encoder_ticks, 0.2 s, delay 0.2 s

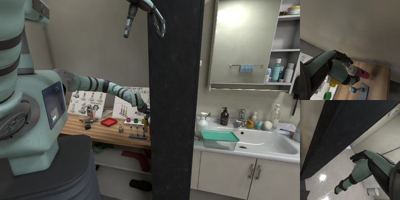R joints 138 69 -81 101 -111 115 -155, 380 -140 1459, 0 0 -100, 100 0 0, 81, tips 13 -10 103, 18 89 104, 3 90 105. L joints 55 56 -66 107 64 -97 120, 501 234 980, 0 0 -100, -91 -41 0, 37, tips 13 -14 104, 20 -64 105, 6 -64 105. Torso joints 357. Base. Camera 269 -578 1406, 26 92 -30, 96 -28 -3
3616,2836,1129,3203,780,3354,284,81,13,-10,103,18,89,104,3,90,105,2677,2690,1301,3270,2776,945,3417,37,13,-14,104,20,-64,105,6,-64,105,357,0,0,2048

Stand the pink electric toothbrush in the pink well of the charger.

3616,2835,1129,3202,780,3355,284,81,13,-10,103,18,89,104,3,90,105,2661,2678,1294,3254,2745,965,3414,19,13,-27,102,20,-56,104,6,-55,104,357,0,0,2048
